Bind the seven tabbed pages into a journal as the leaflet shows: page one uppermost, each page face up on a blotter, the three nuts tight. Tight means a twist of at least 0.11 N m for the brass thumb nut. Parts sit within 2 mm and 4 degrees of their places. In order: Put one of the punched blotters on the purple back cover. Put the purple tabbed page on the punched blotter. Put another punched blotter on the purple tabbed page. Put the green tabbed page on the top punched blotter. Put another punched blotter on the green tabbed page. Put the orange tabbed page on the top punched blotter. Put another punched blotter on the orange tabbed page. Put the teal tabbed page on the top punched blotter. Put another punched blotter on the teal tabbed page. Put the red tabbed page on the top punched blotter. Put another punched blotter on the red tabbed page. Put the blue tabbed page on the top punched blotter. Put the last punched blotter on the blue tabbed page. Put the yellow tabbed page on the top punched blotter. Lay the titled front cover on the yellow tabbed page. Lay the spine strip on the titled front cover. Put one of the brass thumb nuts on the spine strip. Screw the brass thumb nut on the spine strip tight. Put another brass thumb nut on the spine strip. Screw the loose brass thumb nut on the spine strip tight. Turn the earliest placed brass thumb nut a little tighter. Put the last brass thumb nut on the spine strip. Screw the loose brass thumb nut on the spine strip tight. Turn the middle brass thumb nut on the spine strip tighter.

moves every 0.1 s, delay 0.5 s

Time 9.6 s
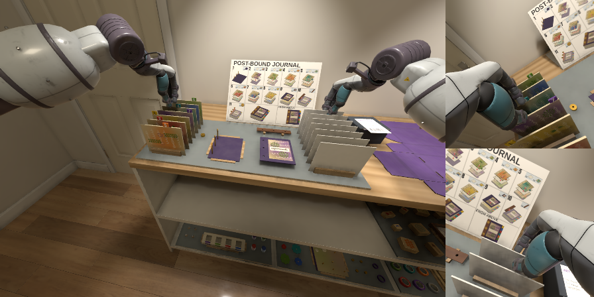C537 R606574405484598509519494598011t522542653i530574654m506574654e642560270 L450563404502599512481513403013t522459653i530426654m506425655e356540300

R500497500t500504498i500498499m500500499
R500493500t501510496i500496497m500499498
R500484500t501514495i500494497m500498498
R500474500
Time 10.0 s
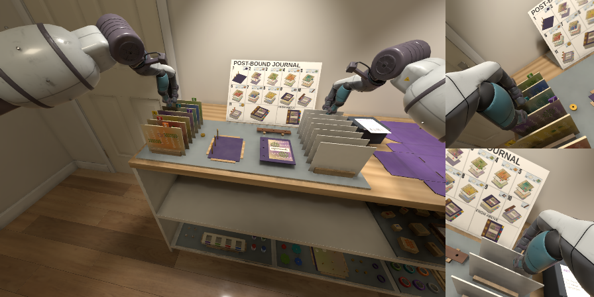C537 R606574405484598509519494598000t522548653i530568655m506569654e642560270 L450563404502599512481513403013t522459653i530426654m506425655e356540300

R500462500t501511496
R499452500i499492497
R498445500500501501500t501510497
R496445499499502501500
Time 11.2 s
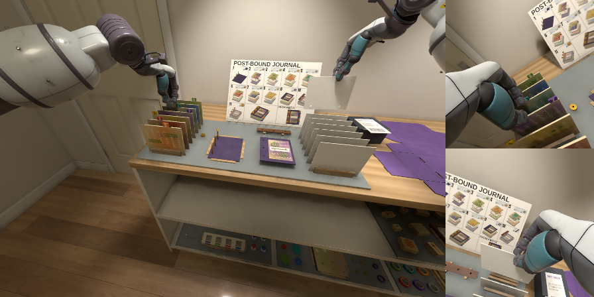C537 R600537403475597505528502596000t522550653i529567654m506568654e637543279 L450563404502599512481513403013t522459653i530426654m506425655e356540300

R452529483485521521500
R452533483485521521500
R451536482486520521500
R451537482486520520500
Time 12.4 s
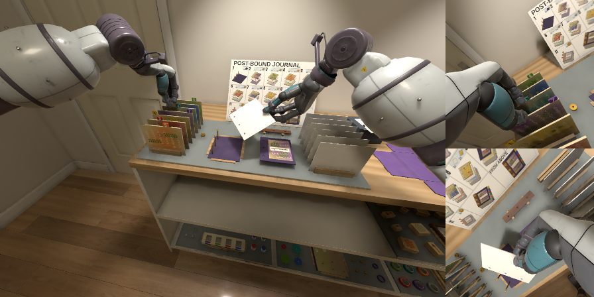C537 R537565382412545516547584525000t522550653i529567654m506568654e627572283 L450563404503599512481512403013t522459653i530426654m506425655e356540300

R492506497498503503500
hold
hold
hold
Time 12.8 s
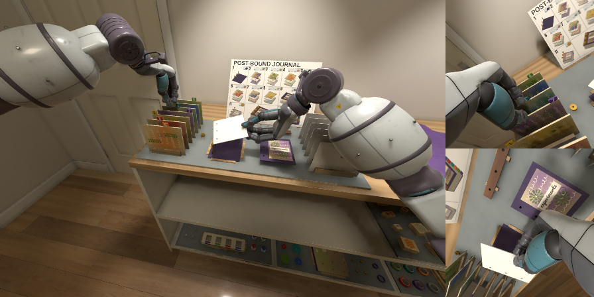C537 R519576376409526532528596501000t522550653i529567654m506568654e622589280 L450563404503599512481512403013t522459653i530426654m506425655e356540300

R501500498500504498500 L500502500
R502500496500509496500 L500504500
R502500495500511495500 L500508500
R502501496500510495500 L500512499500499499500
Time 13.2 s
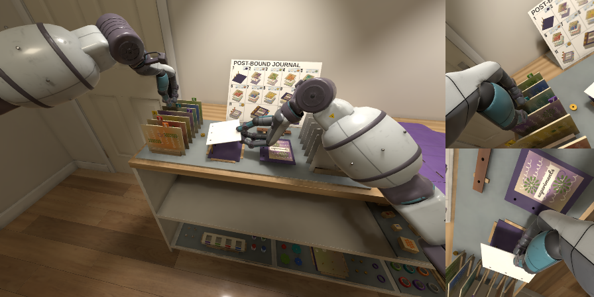C537 R516579375409523535524597497000t522550653i529567654m506568654e620593279 L450563404503599512481513403013t522459653i530426654m506425655e356540300

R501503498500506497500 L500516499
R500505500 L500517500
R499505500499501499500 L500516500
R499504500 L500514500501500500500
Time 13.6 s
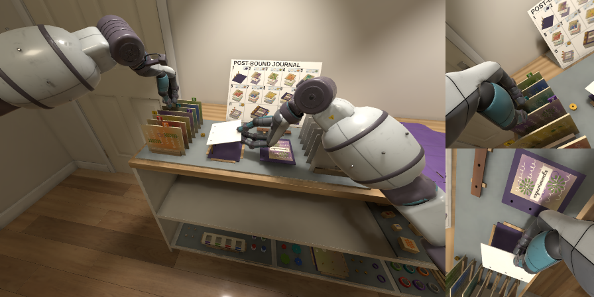C537 R517579374413526542527596495000t522550653i529567654m506568654e621593279 L450564404503599512481513403013t522459653i530426654m506425655e356541300

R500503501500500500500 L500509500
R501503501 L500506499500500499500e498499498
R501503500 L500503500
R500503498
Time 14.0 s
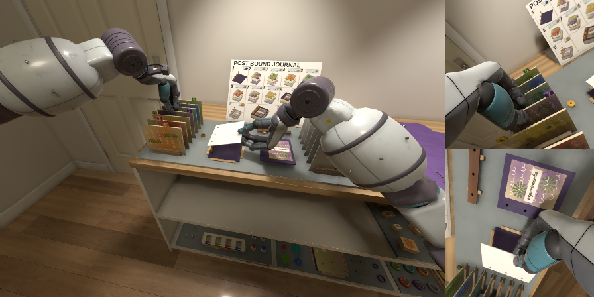C537 R517581374418530548530595493000t522550653i529567654m506568654e622592278 L450571404503599512482513402013t522459653i530426654m506425655e356543299

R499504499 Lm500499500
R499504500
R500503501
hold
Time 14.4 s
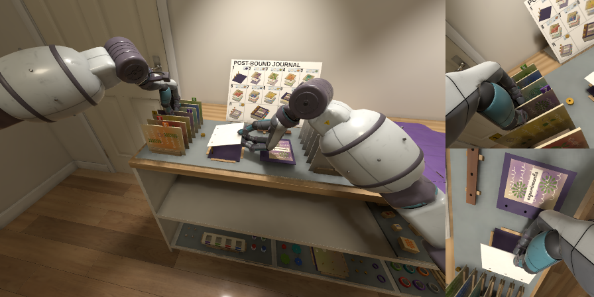C537 R517582374418530548530595492000t522550653i529567654m506568654e621592278 L450574403504599513482513403013t522459653i530426654m506426655e355544298

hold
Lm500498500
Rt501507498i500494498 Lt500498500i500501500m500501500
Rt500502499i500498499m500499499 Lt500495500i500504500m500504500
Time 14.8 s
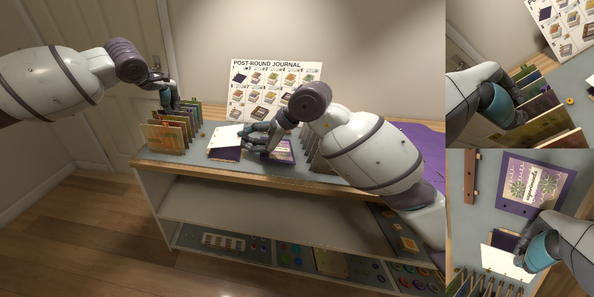C537 R517583374418530548530595492000t522550653i529567654m506568654e621593278 L450574403504599513482513403013t522459653i530426654m506427654e355544298

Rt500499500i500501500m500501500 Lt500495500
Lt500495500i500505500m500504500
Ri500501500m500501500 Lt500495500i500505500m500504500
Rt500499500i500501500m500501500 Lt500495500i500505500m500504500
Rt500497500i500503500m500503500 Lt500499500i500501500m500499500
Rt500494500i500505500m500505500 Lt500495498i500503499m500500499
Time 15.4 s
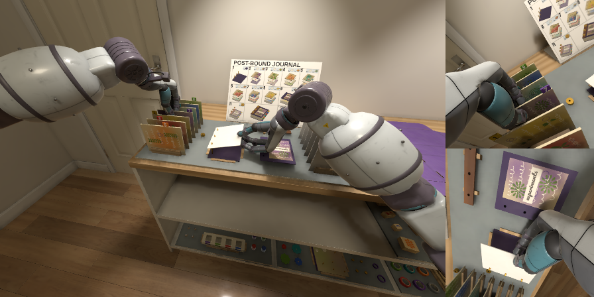C537 R517583374418530548530595492000t522549653i530568654m506568654e621593278 L450574404504599513482513403008t522456653i530428655m506429654e355544298

Lt501490496i500505497m500502498
Rt500496500 Lt501487495i500508497m500504498
R501500500
R503500499500500499500 L500497499m500505498
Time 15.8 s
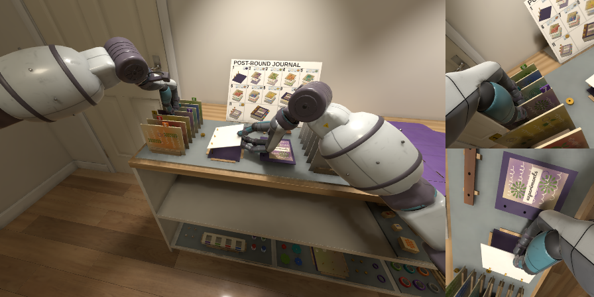C537 R517583374418530548530595492002t522548653i530570655m506570654e621593278 L450574404504599513482513403000t522453654i530432655m506432655e355544298

R506499499500500498500 L500492500i499508497
R510499498499500496500 L500483500
R515499497499500494500 L500474500m501504499
R520497497499499492500 L500462500
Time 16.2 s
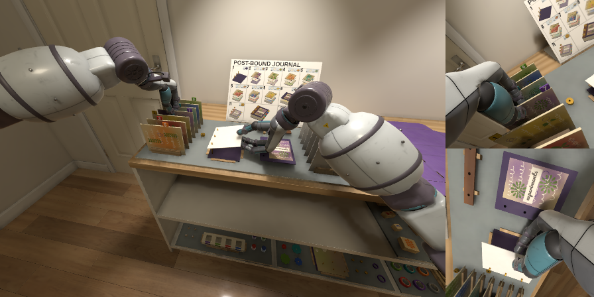C537 R517583374418530548530595492012t522542653i530574655m506575654e621593278 L450574403504599513482513403000t522451653i530432654m506431654e355544298

R524494498499498490500 L500453500e506481506
R529487501501494488500 L501445499500500501500
R534480504503489486500 L504445498499502502500
R540470508506484484500 L511454498496505505500
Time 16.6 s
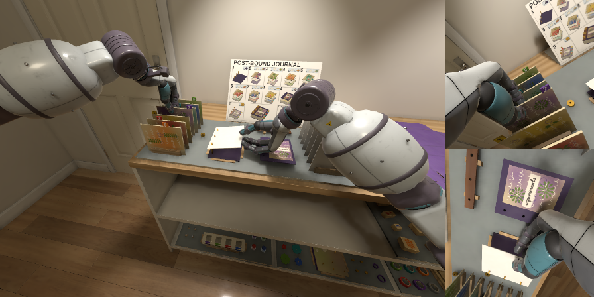C537 R521583373419534548534594491013t522542653i530574655m506575654e623592277 L450569403504599513482513403000t522451653i529433654m505432654e355543298

R544464512508480483500 L518466497494509509500
R547462514509478482500 L528481495491514514500e534476527
R549465515509476481500 L536493492488517518500e541476530
R550472515510475481500 L542502490486520520500e549478533
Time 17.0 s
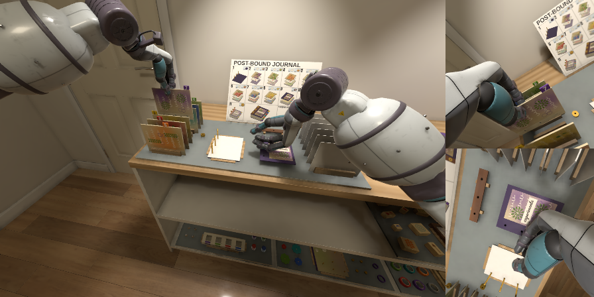C537 R532580373422545544548587495013t522542653i530575655m506575654e627585277 L451549403504599513482513403000t522451653i529433654m506432654e357536301

R550478515511474481500 L544506490485521521500e555479532
R551484515511474480500 L545508490485522522500e559479530
R551489514511474479500 L545509488486522522500
R551492514512474479500 L545510488486522522500
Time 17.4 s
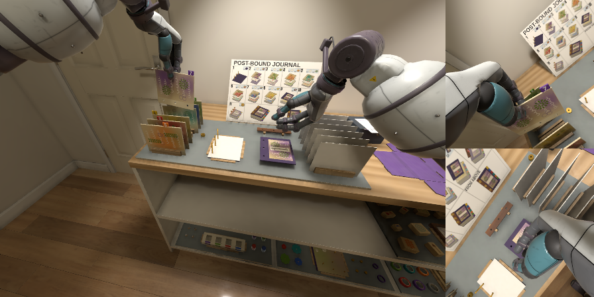C537 R550566377425561527566572522013t522542653i530574655m506575654e634570277 L459537401490599503465499406000t522451653i529433654m506432654e367528309

R551492515512473480500 L545512488485522522500e563479518
R551498514512473480500 L544519487485521521500e562471512
R550503513512474480500 L543526487486521521500e560473507
R547511512511476481500 L541537487487521520500e560482506
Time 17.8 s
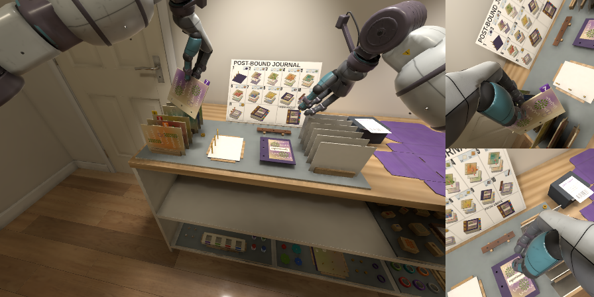C537 R572558383438578511568546557013t522542653i530575655m506575654e639558274 L475539396459591491444467424000t522451653i529433654m506432654e389519322

R543516511510478483500 L540545488487520519500e561491505
R534517509509482487500 L539550488487520519500e562500504
R524514506507487490500 L537551487487519519500e563514505
R512508503504493495500 L533545487489517516500e555522505
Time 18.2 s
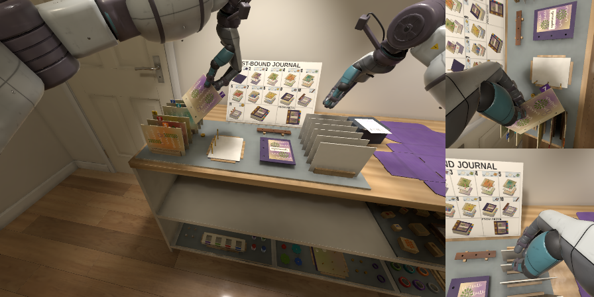C537 R595557389461592504549517586013t522542653i530575655m506575654e644553269 L492546391430571491440435454000t522451653i529433654m506432654e415511330

R503504501 L527539489490515513500e546523503
L519527493493511510500e532515499
L512519495496507507500
L506509498498503503500
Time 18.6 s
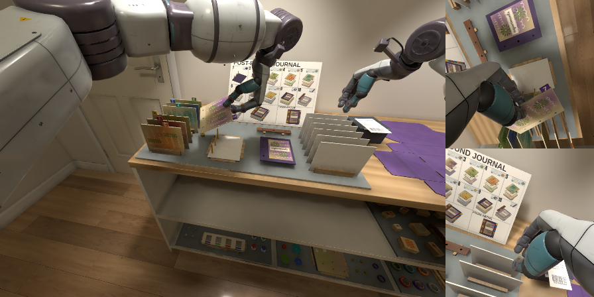C537 R612562393481598508523497597013t522542653i530575655m506575654e649554262 L508563386412547504453413485000t522451653i529433654m506432654e441506332

R500499500
L500499500
hold
R499500500 L499500499
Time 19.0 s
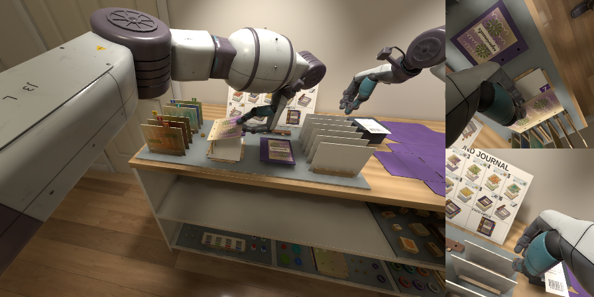C537 R614564394484598509519494598013t522542653i530575655m506575654e650555261 L518577382406531516469405505000t522451653i529433654m506432654e461515333

R496501501 L497505498500501498500
R492503502 L496509496500501497500
R486505503 L496509497
R482506503 L498507499
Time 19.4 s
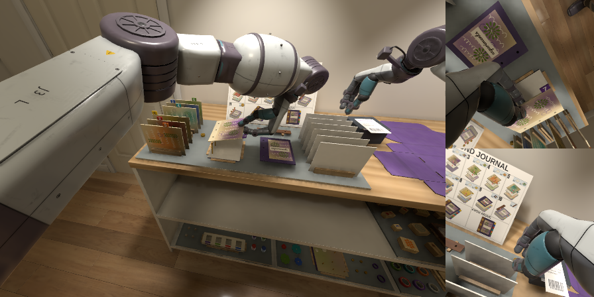C537 R614564394483598509519494598013t522542653i530575655m506575654e650555261 L519579382406530517471405506000t522451653i529433654m506432654e464516333

R482509503500499499500 L499506500
R484511503 L500505500
R489512502 L500503500
R495512501 L500503501
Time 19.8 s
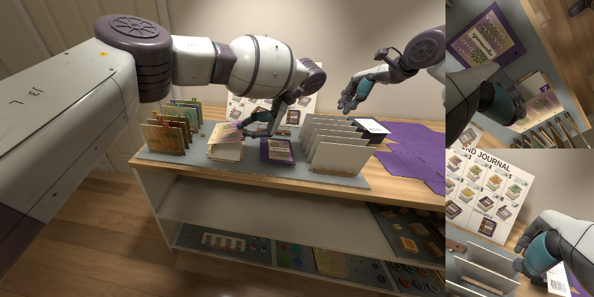C537 R612565394483598509519494598013t522542653i530575655m506575654e649555261 L518581381407532518468405506000t522451653i529433654m506432654e461517334

R499512500 L500503500
R500511500 L501503498
R500507500 L500503499
R500504500 L500504500
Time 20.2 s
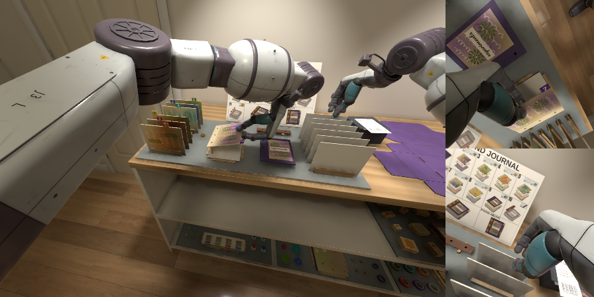C537 R604568395484598509518494598013t522542653i530575655m506575654e648557263 L518583381407532518468405507000t522451653i529433654m506432654e460518334

R500502500
L500501500
hold
hold
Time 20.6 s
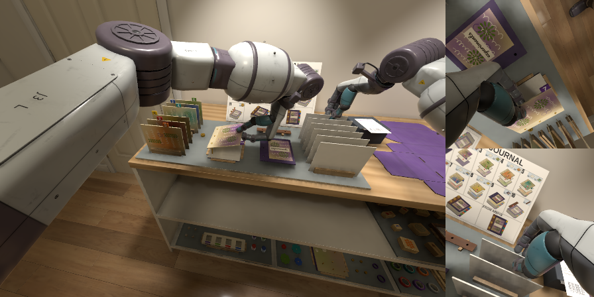C537 R604573395484598509518494598013t522542653i530575655m506575654e647559263 L518585381407533518468405507000t522451653i529433654m506433654e460519334

Rt500503500i500496500m499497500 Lt501494499i500504499m500502499
Rt500505500i500495500m499496500 Lt501500500i500501500m500501500
Ri500495500m500495500 Lt500501500i500499500m500499500
Rt500504500i500494500m500495500
Rt500504500i500495500m500495500 Lt500500499i500499500m500498500
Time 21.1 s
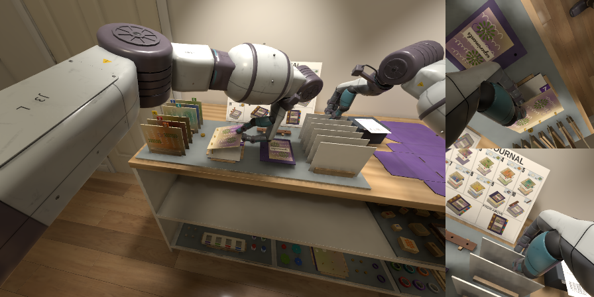C537 R604574395484598509518494598013t522542653i530575655m506575654e647560263 L518586381407533518468405507000t522451653i529433654m506433654e460520335

Ri500495500m500495500 Lt500501500i500499500m500498500
Rt500501500i500498499m500500499 Lt500504500i500495500m500495500
Rt500506498i500495498m500500499 Li500495499
Rt501511496i500493497m500498499 Li500497500
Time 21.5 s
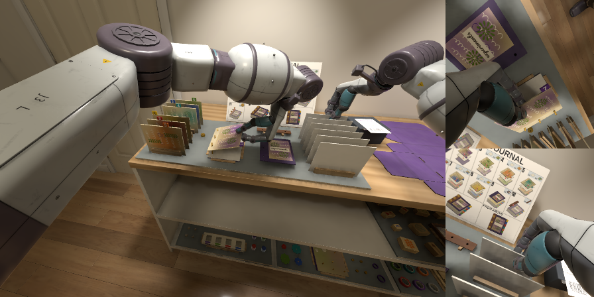C537 R604574395484598509518494598005t522546653i530570655m506571654e647560263 L518586381407533518468405507001t522453653i529432655m506432654e460520335

Rt501512496i500492497m500497499 Lt500501500
R500498500t501512496i500491497m501496499 L502500500
R500495500 L504500499499500498500
R500487500 L507499499499500497500
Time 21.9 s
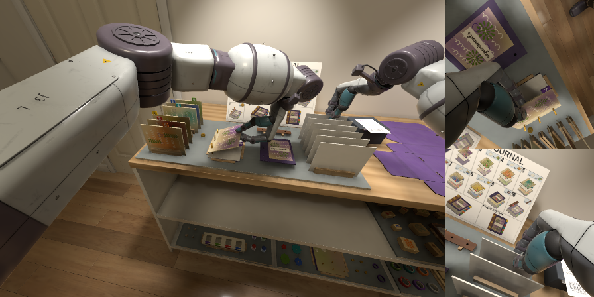C537 R604574395484598509518494598000t522547654i530566655m506567655e648560263 L518585381407533518468405507005t522455653i529430655m506430654e460520335

R500477500 L510499498499500495500e504498500
R500464500 L515498497499500494500
R500453499 L517496497499500492500
R498446499 L514492500500498491500i500499500
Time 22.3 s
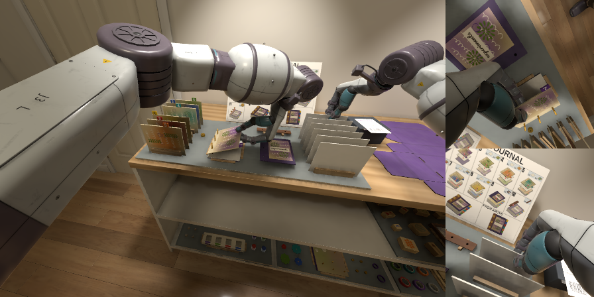C537 R604574395484598509518494598000t522549653i530566655m506567654e648560263 L518585381407533518468405507010t522457653i529426655m506426654e461520335

R496442500499501501500 L506485504501495490500t500501500m500499500
R490448499497504504500 L495476510503492489500
R481461496494508508500e492486510 L483467516506488488500e469482500
R470478494491513512500e486489519 L473463522508485487500e460480499
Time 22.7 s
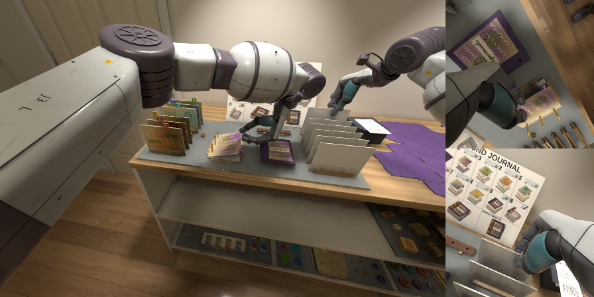C537 R604565396484598509518494598000t522548653i531566655m506567654e647556265 L522586380409539517462408508010t522457653i529427655m506426654e462520334

R462494492487518516500 L465465527509481485500e452483498
R454504492486521520500 L460470531510478484500e446488496
R451515490485522521500 L455478533511477483500e442494495
R450520489484522522500 L453482535512476482500e440497493
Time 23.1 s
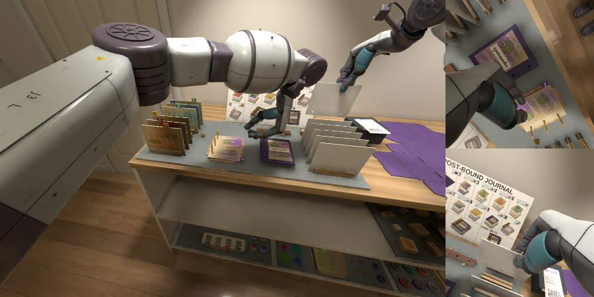C537 R602543395481598508521496598000t522548653i531565655m506567654e643546271 L526580381415551512449414504012t522458653i529426655m506426654e458518335

R450525488484522522500 L452484535513475482500e441500491
R450532487484523522500 L451485535513475481500e442503489
R450537487484523522500 L451486534513475481500e442506486
R450540487485522523500 L451488534513475481500e445506484
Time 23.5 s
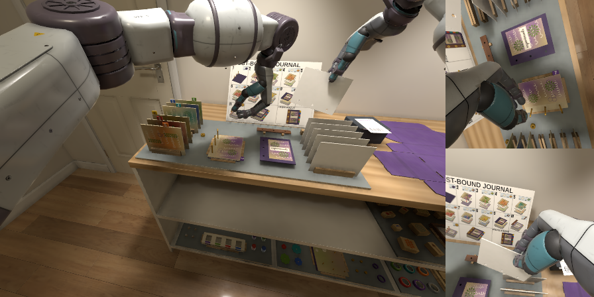C537 R586537391460592500542518589000t522548653i531565655m506567654e638543278 L513566391426567499435427478012t522458653i529426655m506425654e439510334

R450541486485522523500 L451492533513475482500
R450542485484522523500 L451498533512475482500
R449541486485522523500 L452506532512475482500e455518483
R450540486486521521500t502512496m500496498 L456514529512477484500e459517482
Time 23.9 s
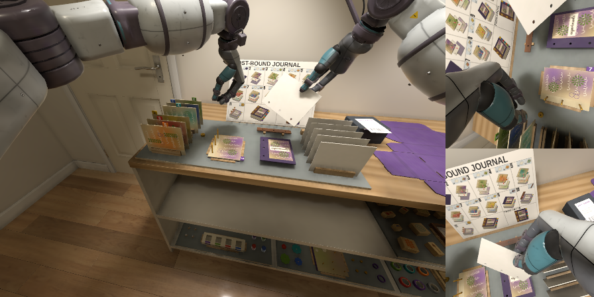C537 R564546386433574499556551565000t522548653i531565655m506567654e633552282 L494559405448585489434452443012t522458653i529426655m506425654e415510330

R453537486486519520500 L463520524511481486500
R462530488488516517500 L472519518508485489500
R472522491492512513500 L481515512505490493500
R482514494495507508500 L490509507504494496500
